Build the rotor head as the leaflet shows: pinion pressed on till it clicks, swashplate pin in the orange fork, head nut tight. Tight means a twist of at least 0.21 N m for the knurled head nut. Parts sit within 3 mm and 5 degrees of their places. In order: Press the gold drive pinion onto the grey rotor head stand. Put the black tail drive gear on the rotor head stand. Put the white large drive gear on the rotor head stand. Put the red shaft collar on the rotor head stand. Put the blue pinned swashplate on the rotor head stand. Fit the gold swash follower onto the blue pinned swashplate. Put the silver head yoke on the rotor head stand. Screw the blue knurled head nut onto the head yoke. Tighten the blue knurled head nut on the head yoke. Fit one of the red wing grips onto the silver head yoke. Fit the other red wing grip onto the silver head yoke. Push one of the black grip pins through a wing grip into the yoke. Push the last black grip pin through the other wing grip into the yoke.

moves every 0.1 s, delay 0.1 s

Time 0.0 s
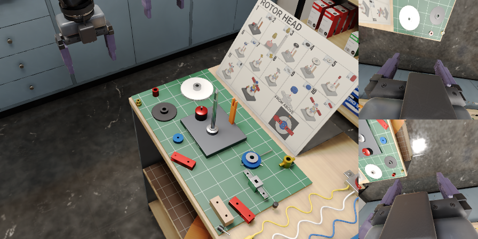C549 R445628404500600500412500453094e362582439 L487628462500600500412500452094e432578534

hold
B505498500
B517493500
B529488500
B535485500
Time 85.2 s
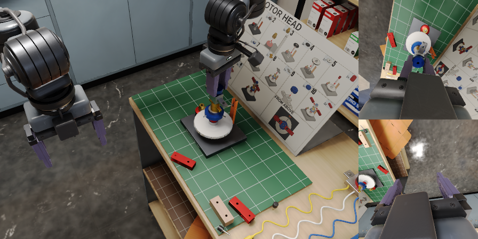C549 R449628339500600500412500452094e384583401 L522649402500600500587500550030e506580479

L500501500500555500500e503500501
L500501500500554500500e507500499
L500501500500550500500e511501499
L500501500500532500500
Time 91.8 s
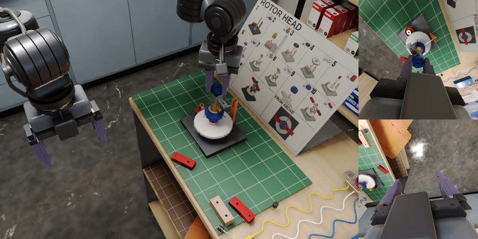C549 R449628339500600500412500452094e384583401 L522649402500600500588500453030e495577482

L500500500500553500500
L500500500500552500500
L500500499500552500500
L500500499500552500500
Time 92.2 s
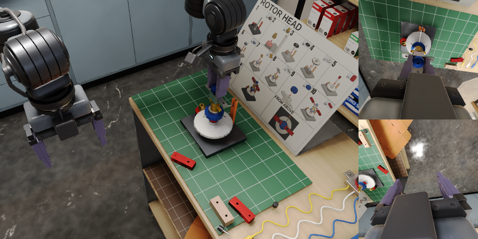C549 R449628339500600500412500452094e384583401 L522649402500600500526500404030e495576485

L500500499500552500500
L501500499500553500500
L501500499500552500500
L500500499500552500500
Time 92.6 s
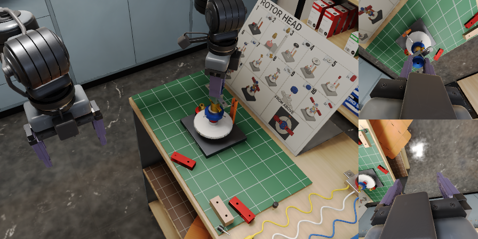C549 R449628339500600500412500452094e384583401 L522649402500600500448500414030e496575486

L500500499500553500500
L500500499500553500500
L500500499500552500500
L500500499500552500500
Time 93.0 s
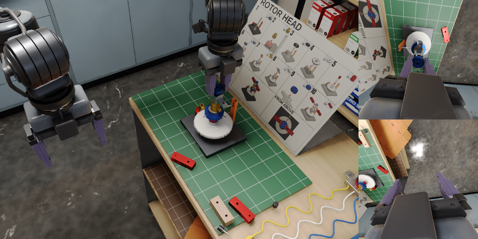C549 R449628339500600500412500452094e384583401 L522649402500600500402500479030e498576485

L500501499500552500500e509505491
L500501499501552500500
L500501499501552500500
L500501499500552500500
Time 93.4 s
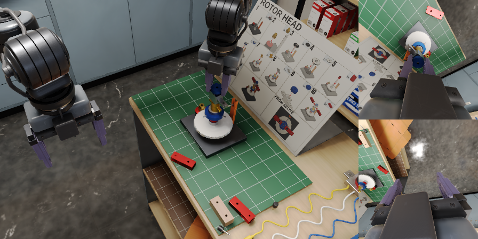C549 R449628339500600500412500452094e384583401 L522649402500600500418500557030e502578482

L500501499500552500500
L500501499500552500500
L500501499500553500500e510501495
L500501499500553500500e500500498
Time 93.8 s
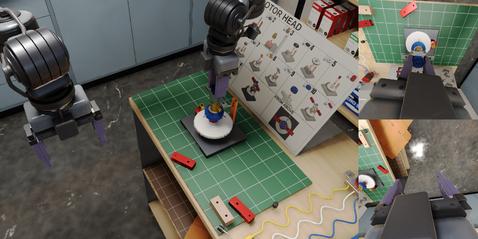C549 R449628339500600500412500452094e384583401 L522649402500600500485500599030e508580479

L500501500500552500500e500499498
L500501500500552500500e501499499
L500501500501552500500e500500498
L500501500501552500500e499500498
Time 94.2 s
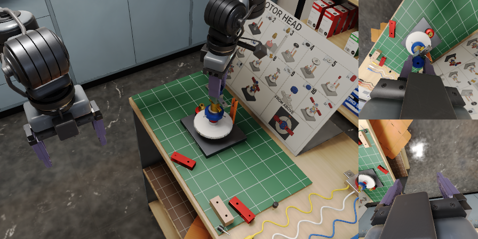C549 R449628339500600500412500452094e384583401 L522649402500600500553500585030e508580479

L500501500500553500500e500499499
L500501500500553500500e501500500
L500501500500552500500e501500499
L500501500500552500500e506500498
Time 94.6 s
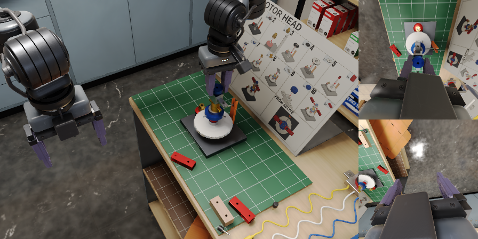C549 R449628339500600500412500452094e384583401 L522649402500600500598500520030e508580479

L500501500500549500500e509500497
L500501500500530500500
L500501500500510500500
hold
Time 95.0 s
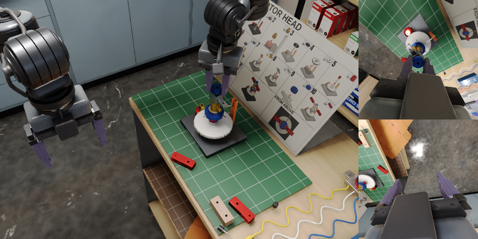C549 R449628339500600500412500452094e384583401 L522649402500600500593500464030e511580478

L500501500500500500500
L500500500
hold
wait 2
L500500500500500500500
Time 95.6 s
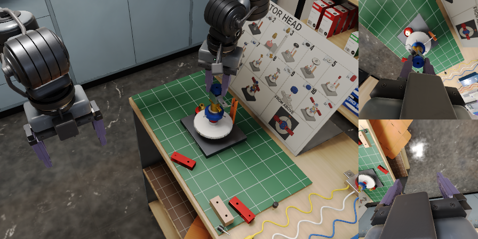C549 R449628339500600500412500452094e384583401 L522649402500600500593500463030e511580478

hold
hold
hold
L500500500500500500512
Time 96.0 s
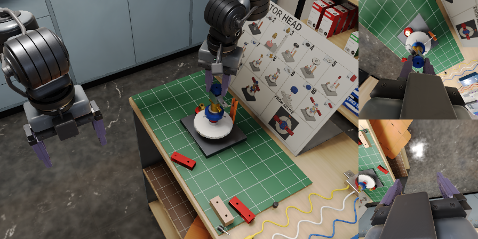C549 R449628339500600500412500452094e384583401 L522649402500600500593500463030e511580478

hold
hold
hold
hold
hold
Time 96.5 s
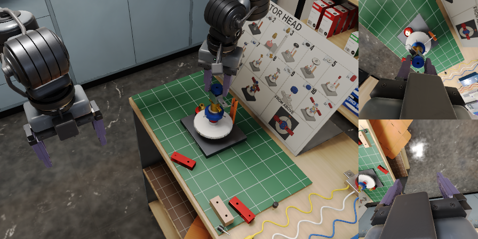C549 R449628339500600500412500452094e384583401 L522649402500600500593500463042e511580478

hold
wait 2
L500500500500484500500
L500501500500461500500
L499501500500448500500
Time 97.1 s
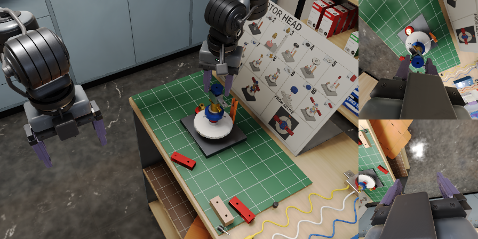C549 R449628339500600500412500452094e384583401 L522650402500600500600500490042e507580479

L500500500500445500500
L501499500500444500500
L501499500500445499500
L500500499500445499500
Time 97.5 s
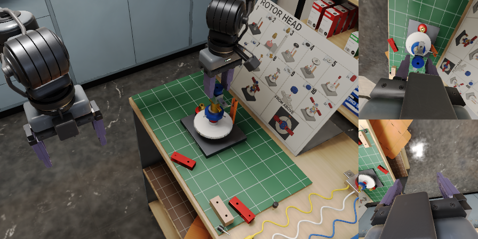C549 R449628339500600500412500452094e384583401 L522650402500600500572500569042e500578482

L500500500500445499500
L500499500500445499500
L500500500500445500500
L500500500499444500500
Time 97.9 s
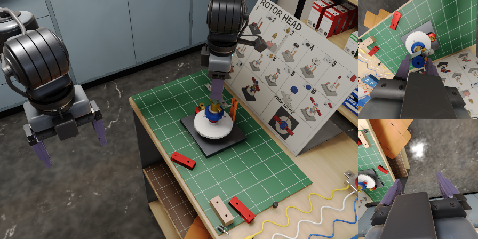C549 R449628339500600500412500452094e384583401 L523650402500600501495499600042e496577485

L500500500500444499500
L501500500500445499500
L500500499500445499500
L499500500500445500500
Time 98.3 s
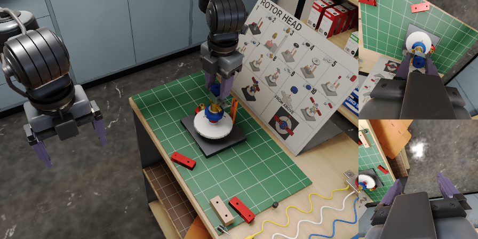C549 R449628339500600500412500452094e384583401 L522650402500600500420500561042e496576486

L501500500500445500500
L500500500500445500500
L500500500500445499500
L500500500500444499500e500504492
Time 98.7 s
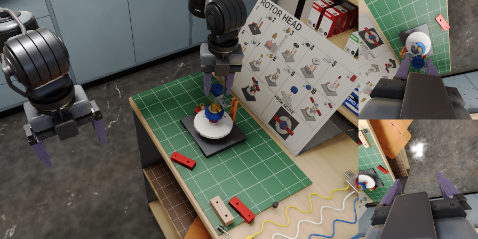C549 R449628339500600500412500452094e384583401 L522650402500600500401500490042e495576485

L501500500500444500500
L499500499500445500500
L500500501500445500500
L500500500500445500500
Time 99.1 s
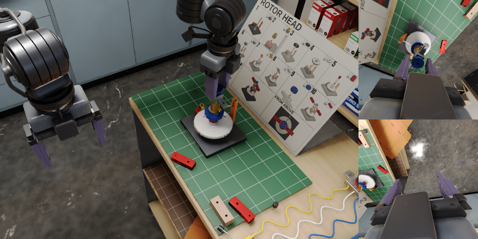C549 R449628339500600500412500452094e384583401 L523649402500600500452500412042e492578479

L500500499501445500500
L501500500501445500500e499505486
L500500501500445500500e496503491
L499501501500445500500e499501497
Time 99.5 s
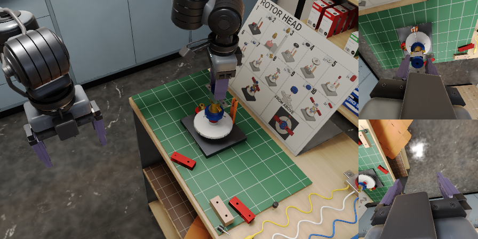C549 R449628339500600500412500452094e384583401 L522649402500600500535500406042e490580474

L501501500500444499500e503500501
L501500500500444499500e503500501
L500500500500444500500e501500500
L500500500500444500500e500499500
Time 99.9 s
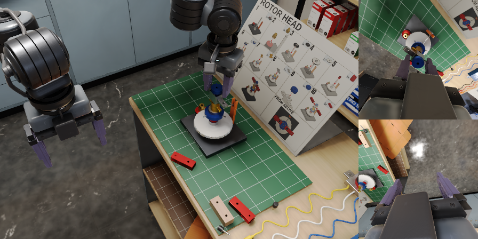C549 R449628339500600500412500452094e384583401 L522650402500600500594500466042e491580474

L500500500500445500483e499500499
L500500500500445500500e499500499
L500500499500444500500e500500500
L500500500500459500500e499500499
